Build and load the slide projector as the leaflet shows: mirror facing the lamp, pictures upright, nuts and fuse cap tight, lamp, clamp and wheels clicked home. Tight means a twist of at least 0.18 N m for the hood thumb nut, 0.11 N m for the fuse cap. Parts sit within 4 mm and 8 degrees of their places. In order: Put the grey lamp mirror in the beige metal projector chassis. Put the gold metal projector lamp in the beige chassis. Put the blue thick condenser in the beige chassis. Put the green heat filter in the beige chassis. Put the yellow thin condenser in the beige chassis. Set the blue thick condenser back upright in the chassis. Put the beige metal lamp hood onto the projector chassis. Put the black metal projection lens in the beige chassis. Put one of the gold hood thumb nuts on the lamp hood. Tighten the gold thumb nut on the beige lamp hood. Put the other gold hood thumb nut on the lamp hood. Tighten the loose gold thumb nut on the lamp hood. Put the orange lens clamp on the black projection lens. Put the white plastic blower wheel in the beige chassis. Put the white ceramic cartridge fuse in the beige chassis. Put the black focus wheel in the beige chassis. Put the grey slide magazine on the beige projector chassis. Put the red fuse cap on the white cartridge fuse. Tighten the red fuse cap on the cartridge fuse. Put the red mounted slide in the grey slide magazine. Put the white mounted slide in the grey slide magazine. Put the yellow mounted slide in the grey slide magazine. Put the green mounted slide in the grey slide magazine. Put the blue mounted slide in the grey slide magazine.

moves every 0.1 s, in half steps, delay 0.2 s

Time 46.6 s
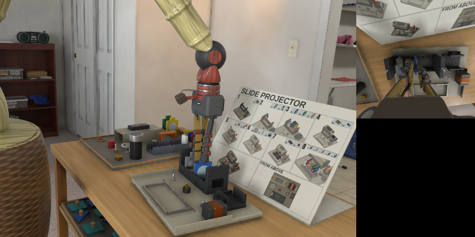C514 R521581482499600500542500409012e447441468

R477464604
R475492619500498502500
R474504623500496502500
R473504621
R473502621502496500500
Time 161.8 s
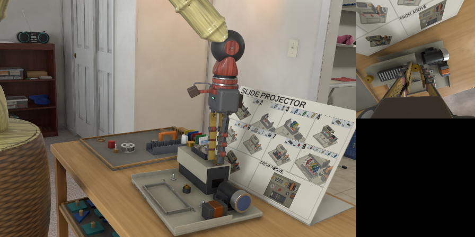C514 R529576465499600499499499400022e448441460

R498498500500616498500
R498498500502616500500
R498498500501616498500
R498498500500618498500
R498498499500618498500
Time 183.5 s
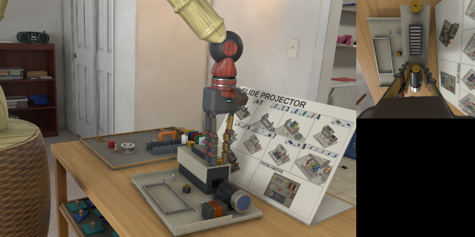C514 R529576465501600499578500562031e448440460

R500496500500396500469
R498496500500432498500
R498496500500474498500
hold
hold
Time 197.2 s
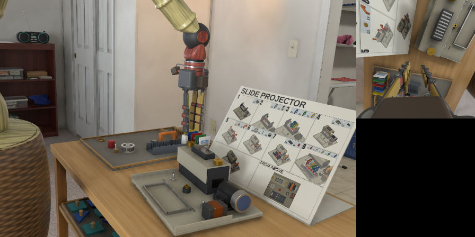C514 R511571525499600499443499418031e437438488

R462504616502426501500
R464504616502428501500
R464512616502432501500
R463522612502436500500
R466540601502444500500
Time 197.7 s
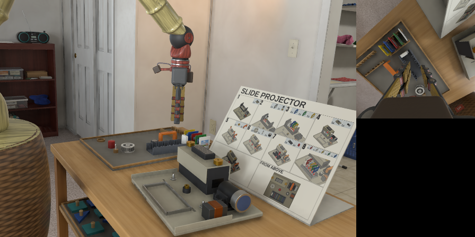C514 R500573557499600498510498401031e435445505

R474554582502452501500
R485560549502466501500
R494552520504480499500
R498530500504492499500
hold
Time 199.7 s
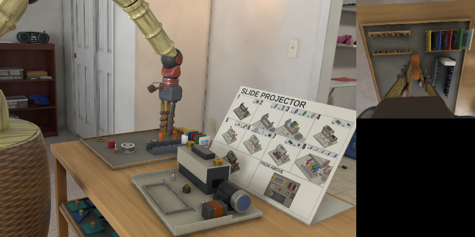C514 R495593580499600500553501415019e437459519

R516418447
R524424418
R532438400500502500500
R536456391498504500500
R537468386
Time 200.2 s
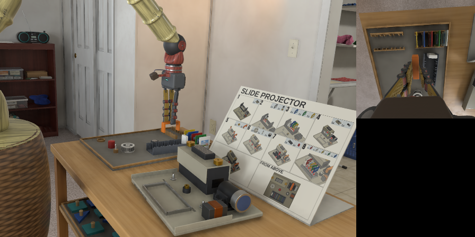C514 R499576566499600501552501415019e435446506

R536472384498502500500
R536474383498504500500
R536476383
R536476383498502500500
R538476384498504500500
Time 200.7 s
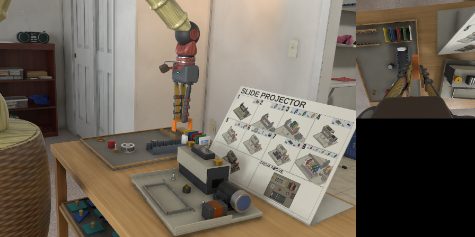C514 R509568536499600501550501413019e436438489

R536476384
R536474384498504499500
R536474384
R536476384498502500500
R536480384498504500500
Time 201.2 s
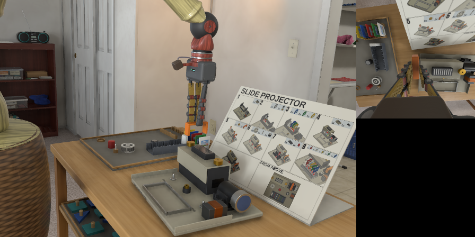C514 R519562504499600501547501412019e438433474

R536484384
R536492384498502499500
R534502385498504499500
R533520389
R533538396498502499500
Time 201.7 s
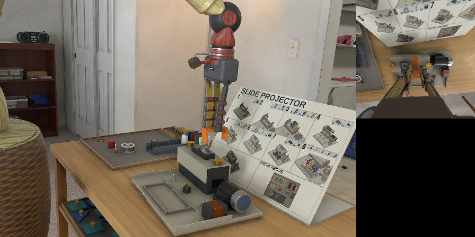C514 R529559473499600501545501411019e442434461

R525562416
R517578441500502498500
R507574470
R502556489
R496528499
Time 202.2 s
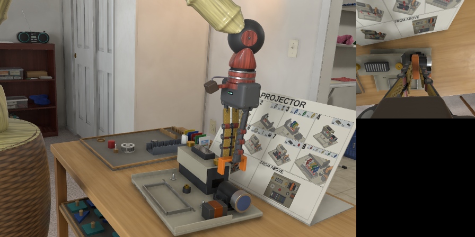C514 R537574450498600501542502409019e453445452

R494508501
hold
hold
hold
hold
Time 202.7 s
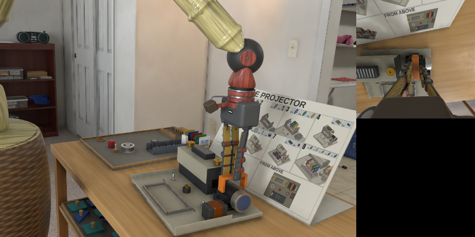C514 R537580449499600500543501410019e454446452

R499496502
R497494503
hold
R496496501
hold
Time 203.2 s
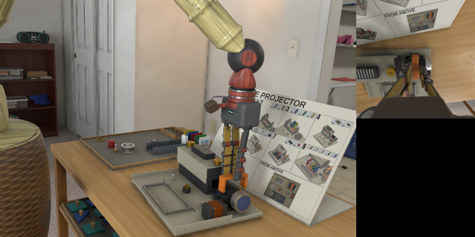C514 R537580449499600500543501409019e454446452

hold
R496498501
R494500499498502499500
R492504500
R494506501
R498506500
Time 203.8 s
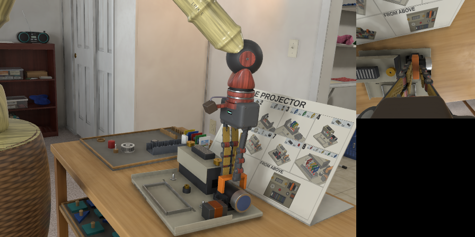C514 R536581449500600499542500409019e454447452

R498506499
R498508499
R496508501
R496508501
R496506501
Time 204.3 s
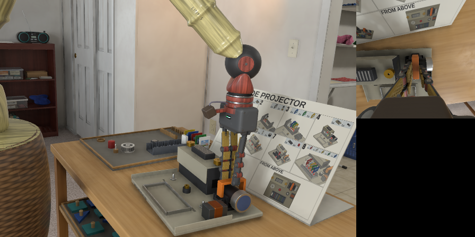C514 R536584449499600499542500409019e455448452

R498506500
R498496500
hold
hold
hold
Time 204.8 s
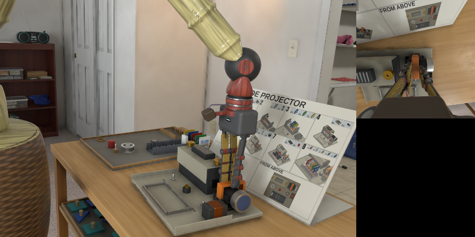C514 R536585449500600499542500409019e456449452

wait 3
R496500499
R496506499
R496510499502500500500
R496514499
R498520500
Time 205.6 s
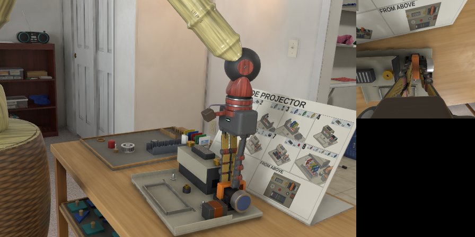C514 R536585449500600500542500409019e456449452

R498524500
R498498500
hold
hold
hold
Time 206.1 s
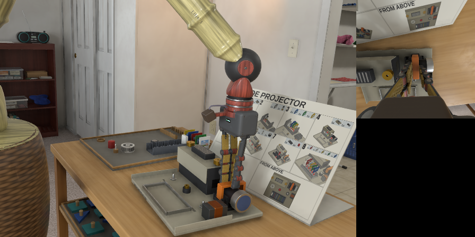C514 R536586449499600500542500409019e456449452

hold
hold
R496496501
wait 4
R498496500500500500510
R498496500500500500509
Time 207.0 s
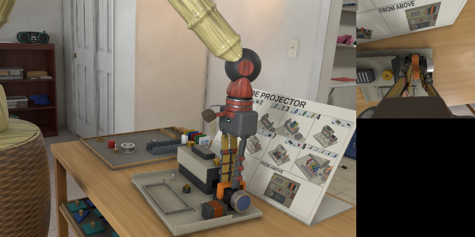C514 R536586449500600500542500409019e456449452

hold
hold
hold
hold
R496484499
R496458501
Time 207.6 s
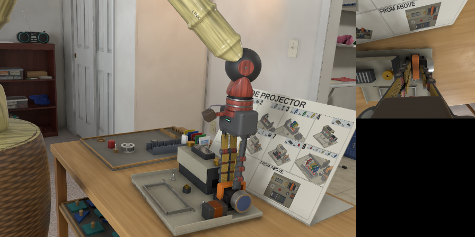C514 R537585449500600500542500409028e456449452

R490430509500500500532
R477410524
R458424549
R437462579
R422496595499498502500
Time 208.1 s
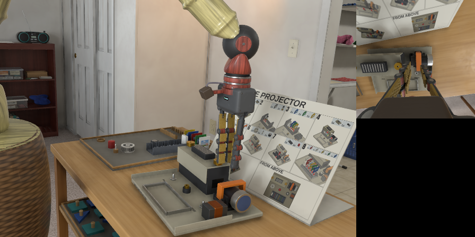C514 R533570453500600500542500409028e449441453

R421506599
R420510597
R420510597
R418510598
R418508598
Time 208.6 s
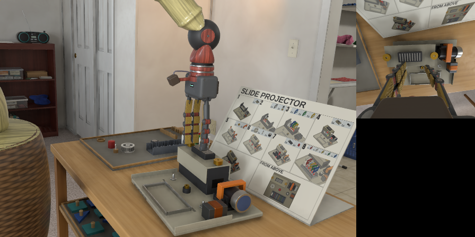C514 R511571481500600499542499409060e435432466

R418508598
R420510597
R420510597502498501500
R420510597
R418510598
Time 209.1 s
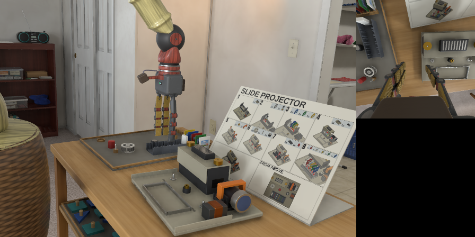C514 R490574508500600499543499410060e425429478

R420510597
R422514597
R422522597
R429536589502498501500
R438554574
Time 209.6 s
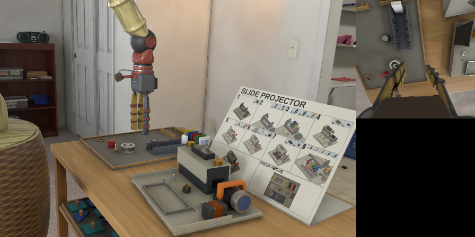C514 R469579535500600498543499410060e417430491

R453562554
R474560529
R490542509
R498518500
hold
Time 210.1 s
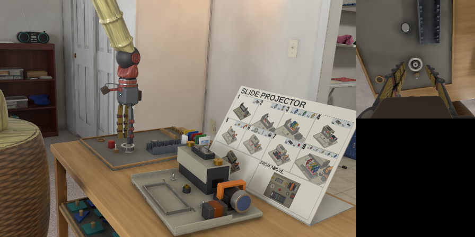C514 R458594548499600498544499410060e418439503

hold
hold
R501498498
R503498495
R503498495
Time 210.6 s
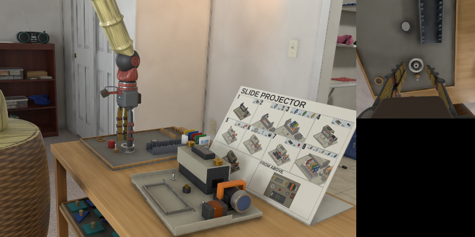C514 R458594548499600499544500410060e418439503

hold
R501498496
hold
hold
R502514500
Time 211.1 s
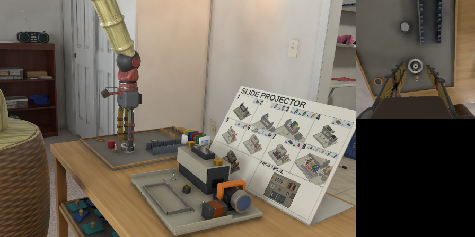C514 R459594548499600499544500410060e419439503

R504530501500502500460
R502524500500502500460
R501506498500500500460
hold
R499496496502500500460
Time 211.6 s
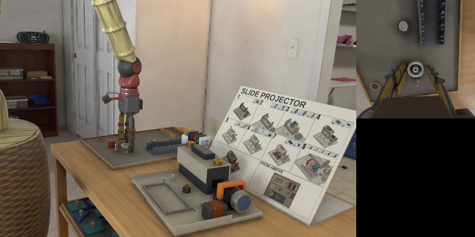C514 R459599548499600499543500410055e421442505

R500496498502500500460
R500498498500500500490
R500498498500500500490
R503494493500500500490
R513480476
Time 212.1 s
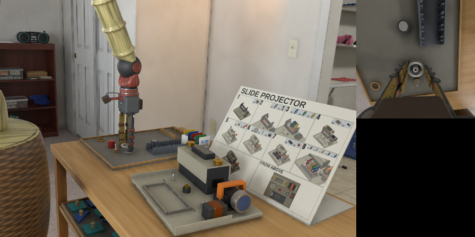C514 R459599548499600499543500410045e421442505

R528466452
R546468425
R559478404
R566486396
R566486396498502500500
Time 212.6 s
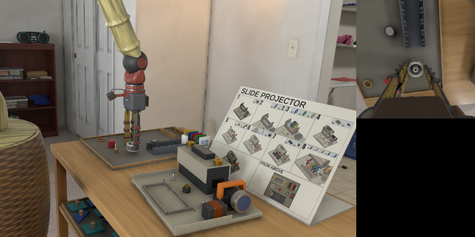C514 R469593533499600500543501410045e424438495

R564486396
R564486396
R566484396
R566484398
R561486403
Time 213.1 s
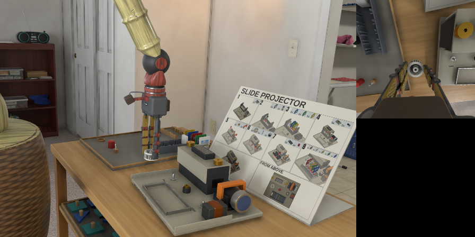C514 R487590505498600501543501410045e432436479

R555492411
R543502430
R530510454
R513510478
hold
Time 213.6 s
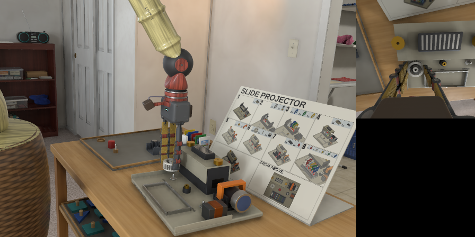C514 R500590484498600500543501410045e439438469

R496496501
R496496501500502498500
hold
R498496500500500500500
R498496500
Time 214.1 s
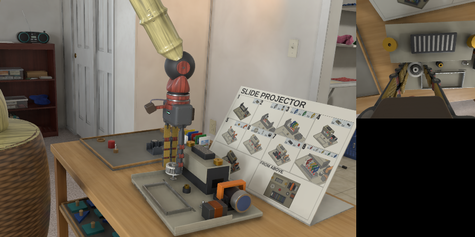C514 R501591483499600500542500409045e439438469

R496500501
R495502503
R497506503
R496508501
R498508499
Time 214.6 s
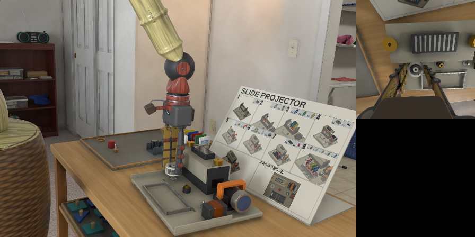C514 R501591484499600499542500409045e439439469

R498508499
R496508501
R496508501
R498508500
R498508499
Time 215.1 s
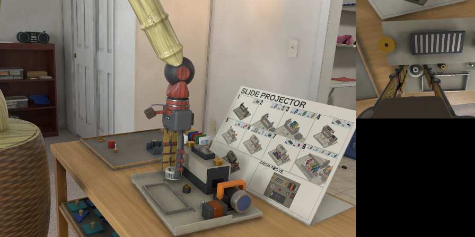C514 R501595484499600499542500409045e441441470

R496510499
R496514499
R496520499
R496524499
R498496500
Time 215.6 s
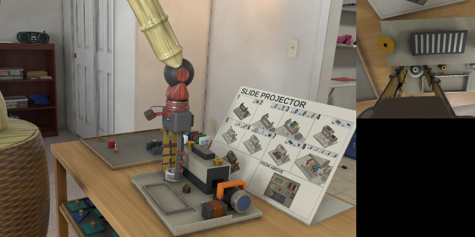C514 R501596484499600499542500409045e442442470

hold
hold
hold
hold
hold
R498496500500500500510
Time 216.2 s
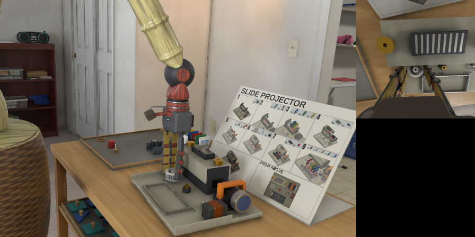C514 R501596484499600499542500409045e442441470

hold
hold
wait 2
R496498499
hold
hold
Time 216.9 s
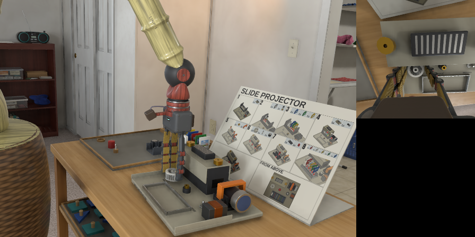C514 R501596484499600499542500409055e442441470

R496482501
R496460501
R485448514500500500460
R462456540
R442472567500498500500
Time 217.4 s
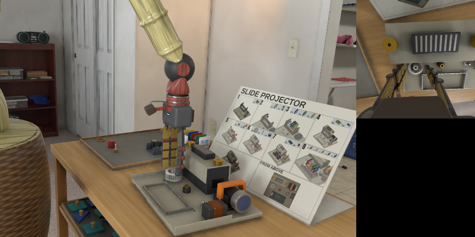C514 R499589485499600500542500409055e438437470

R427490583
R422500588
R420502589
R420500589
R420500589
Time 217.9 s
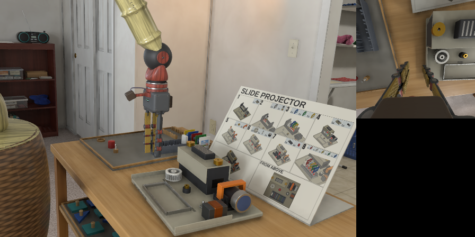C514 R481587507499600499543499410029e426433480

R422502588
R422502588504498501500
R424502586
R429502581
R440508568502500501500
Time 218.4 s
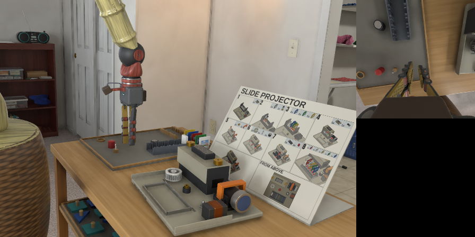C514 R462587529500600499543499410015e418432489

R458516547
R475516526
R492508508
hold
hold
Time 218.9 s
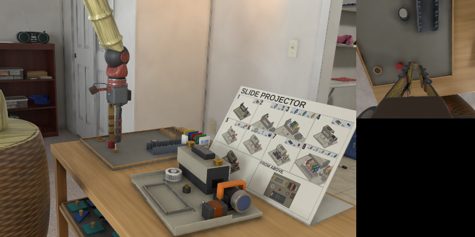C514 R450591543500600499544500410015e413434499

hold
hold
hold
R498496499
R498496499
hold
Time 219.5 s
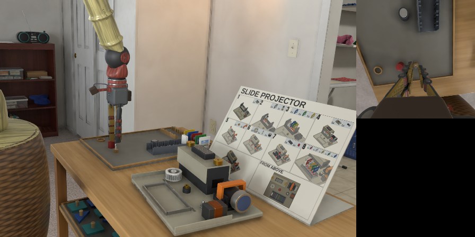C514 R450591543499600500543500410015e413434499

hold
R504508499
R508520498
R505524497
R501520498500500500484
R500510498
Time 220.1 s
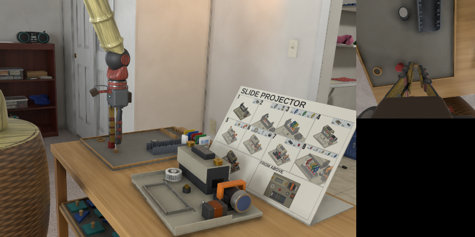C514 R451593543499600500544500410015e414436500

hold
hold
R499496496
hold
hold
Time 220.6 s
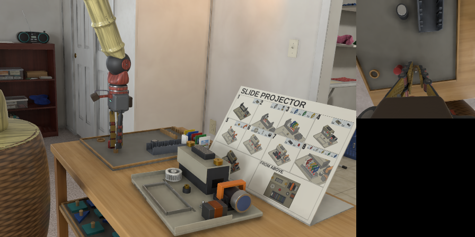C514 R451596543499600500544500410011e416438501

hold
hold
hold
R500492498
R501466496
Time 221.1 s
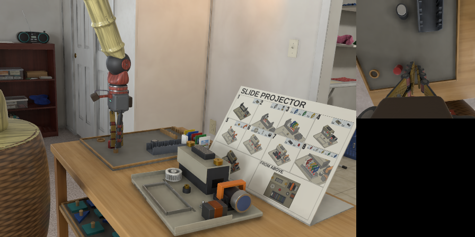C514 R451596543499600500544500410005e416438501

R505442488
R531442458
R558458423
R574470404499502502500
R577476401
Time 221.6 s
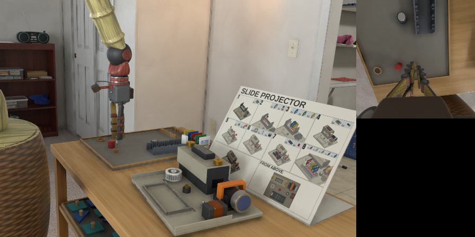C514 R455586537499600501544501410005e414431492

R577480401
R573480400
R573480400
R575480402
R577480401
